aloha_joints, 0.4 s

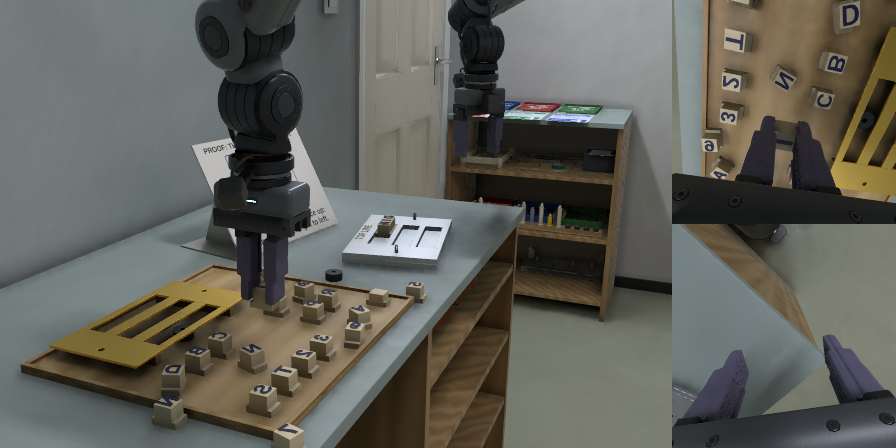R joints 33 70 -72 127 -69 -35 -7, 249 -310 113, 0 0 -100, -59 -81 0, 74. L joints 71 85 -117 107 -44 -14 18, 284 488 86, 3 0 -100, 100 2 3, 20. Torso joints 579. Base. Camera -116 1145 382, 41 -87 -28, -91 -42 -1
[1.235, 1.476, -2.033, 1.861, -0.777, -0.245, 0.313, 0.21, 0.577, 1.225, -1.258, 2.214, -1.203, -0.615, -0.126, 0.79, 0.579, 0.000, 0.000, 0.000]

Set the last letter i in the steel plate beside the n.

[1.195, 1.276, -2.008, 2.046, -0.822, -0.467, 0.684, 0.11, 0.577, 1.225, -1.258, 2.214, -1.202, -0.615, -0.127, 0.79, 0.579, 0.000, 0.000, 0.000]
